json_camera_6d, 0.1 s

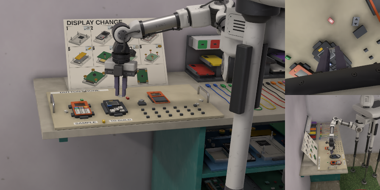R -81 -9 1752, -3 94 34, 98 10 -19, 14. Base. Camera 633, 3 -94 -33
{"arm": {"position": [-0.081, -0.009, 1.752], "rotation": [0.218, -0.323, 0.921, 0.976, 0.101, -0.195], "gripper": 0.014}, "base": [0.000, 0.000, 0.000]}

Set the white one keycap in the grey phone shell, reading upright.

{"arm": {"position": [-0.101, 0.010, 1.707], "rotation": [-0.098, -0.330, 0.939, 0.995, -0.002, 0.104], "gripper": 0.009}, "base": [0.000, 0.000, 0.000]}
